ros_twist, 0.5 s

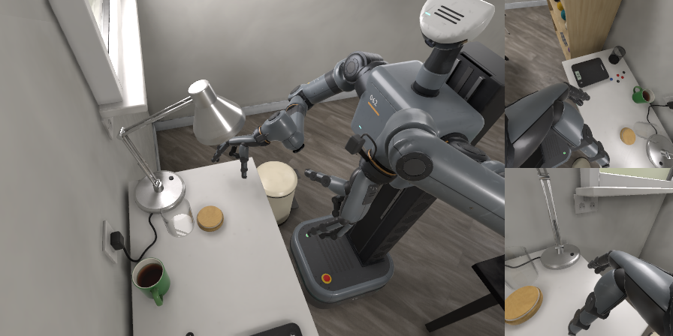R 540 -129 83, 45 37 -81, 62 -79 -2, 96, tips 17 -13 122, 29 106 123, 6 107 125, -13 40 67. L 438 214 341, 47 -58 -67, -9 -79 61, 96, tips 17 13 122, 29 -106 123, 6 -107 125, -13 -40 67. Camera 656 491 856, -19 -60 -78, -96 27 2

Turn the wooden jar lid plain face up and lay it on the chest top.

right_twist: {linear: {x: 0.058, y: 0.150, z: 0.006}, angular: {x: -0.10, y: 0.12, z: -0.22}}
right_gripper: {position: 0.096}
right_thumb: {thumb_x: 0.000, thumb_y: 0.000, thumb_z: 0.000}
right_index: {index_x: 0.000, index_y: 0.000, index_z: 0.000}
right_middle: {middle_x: 0.000, middle_y: 0.000, middle_z: 0.000}
right_ring: {ring_x: 0.000, ring_y: 0.000, ring_z: 0.000}
left_twist: {linear: {x: 0.000, y: -0.001, z: 0.000}, angular: {x: 0.00, y: 0.00, z: 0.00}}
left_gripper: {position: 0.096}
left_thumb: {thumb_x: 0.000, thumb_y: 0.000, thumb_z: 0.000}
left_index: {index_x: 0.000, index_y: 0.000, index_z: 0.000}
left_middle: {middle_x: 0.000, middle_y: 0.000, middle_z: 0.000}
left_ring: {ring_x: 0.000, ring_y: 0.000, ring_z: 0.000}
